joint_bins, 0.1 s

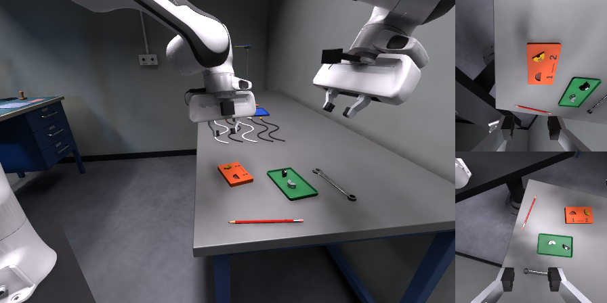R joints 11 35 9 63 16 104 45, 655 -101 251, -46 21 -86, 41 91 0, 41. L joints 3 8 12 119 16 57 72, 587 178 154, -12 -24 -96, 91 -41 -1, 41. Camera 168 -242 366, 65 63 -43, 69 -72 -2

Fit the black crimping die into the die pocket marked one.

126 125 127 132 128 128 126 132 131 138 128 123 135 116 147 131
